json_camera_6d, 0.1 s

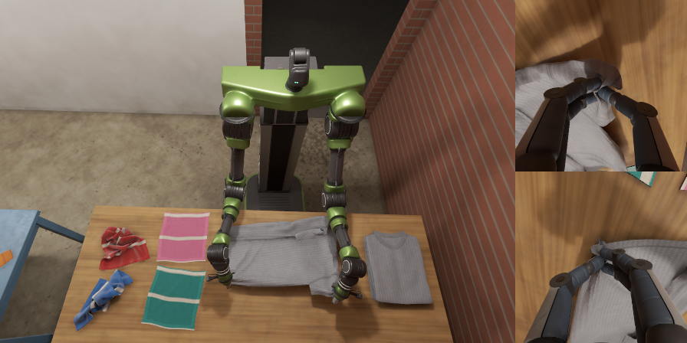R -148 524 1319, -1 53 85, -33 -80 50, 0, tips 0 -4 145, 12 6 148, -12 6 145. L 357 564 1253, 0 55 84, -44 75 -49, 0, tips 0 4 141, 12 -8 144, -12 -8 144. Base. Camera 2293, 0 -46 -89
{"right": {"position": [-0.148, 0.524, 1.319], "rotation": [-0.944, 0.277, -0.180, -0.330, -0.803, 0.496], "gripper": 0.000, "thumb": [0.000, -0.004, 0.145], "index": [0.012, 0.006, 0.148], "middle": [-0.012, 0.006, 0.145]}, "left": {"position": [0.357, 0.564, 1.253], "rotation": [0.896, 0.370, -0.244, -0.444, 0.750, -0.490], "gripper": 0.000, "thumb": [0.000, 0.004, 0.141], "index": [0.012, -0.008, 0.144], "middle": [-0.012, -0.008, 0.144]}, "base": [0.000, 0.000, 0.000]}

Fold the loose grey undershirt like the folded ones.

{"right": {"position": [-0.148, 0.511, 1.309], "rotation": [-0.941, 0.281, -0.191, -0.339, -0.793, 0.507], "gripper": 0.000, "thumb": [0.000, 0.021, 0.129], "index": [0.012, -0.017, 0.135], "middle": [-0.012, -0.010, 0.137]}, "left": {"position": [0.361, 0.535, 1.232], "rotation": [0.897, 0.367, -0.248, -0.443, 0.741, -0.505], "gripper": 0.000, "thumb": [0.000, -0.011, 0.132], "index": [0.012, 0.006, 0.137], "middle": [-0.012, 0.006, 0.138]}, "base": [0.000, 0.000, 0.000]}
